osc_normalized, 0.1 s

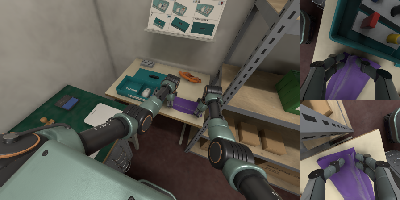R 664 -109 823, 15 0 -99, -92 36 -14, 26, tips 0 -22 145, 12 21 147, -12 21 146. L 670 101 823, 15 0 -99, 94 32 14, 26, tips 0 22 145, 12 -21 147, -12 -21 146. Base. Head 22 50. Camera 127 29 1490, 59 24 -77, 37 -93 0

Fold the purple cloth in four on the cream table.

[-0.005, 0.001, 0.028, 0.000, 0.000, 0.000, 0.59, 0.000, 0.000, 0.000, 0.000, 0.000, 0.000, 0.000, 0.000, 0.000, -0.003, 0.000, 0.034, -0.013, -0.002, 0.000, 0.58, 0.000, 0.000, 0.000, 0.000, 0.000, 0.000, 0.000, 0.000, 0.000, 0.000, 0.000, 0.000, 0.000, 0.000]
